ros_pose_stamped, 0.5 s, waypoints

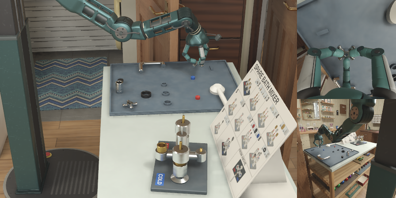R 687 -32 65, 9 -2 -100, -71 -70 -5, 18, tips 0 -17 136, 15 8 137, -15 9 137. Base. Camera 436 -1966 956, 1 88 -48, 100 -2 -1
pose: {position: {x: 0.6873, y: -0.0322, z: 0.0649}, orientation: {x: -0.921, y: 0.388, z: -0.045, w: 0.006}}
gripper: {position: 0.0176}
thumb: {thumb_x: 0.0000, thumb_y: -0.0172, thumb_z: 0.1365}
index: {index_x: 0.0145, index_y: 0.0084, index_z: 0.1371}
middle: {middle_x: -0.0151, middle_y: 0.0087, middle_z: 0.1367}
base: {forward: 0.0000, left: 0.0000, turn_left: 0.000}

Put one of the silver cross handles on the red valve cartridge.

pose: {position: {x: 0.6960, y: -0.0963, z: 0.1248}, orientation: {x: -0.894, y: 0.425, z: -0.140, w: 0.019}}
gripper: {position: 0.0026}
thumb: {thumb_x: 0.0000, thumb_y: -0.0122, thumb_z: 0.1334}
index: {index_x: 0.0065, index_y: 0.0034, index_z: 0.1311}
middle: {middle_x: -0.0071, middle_y: 0.0047, middle_z: 0.1317}
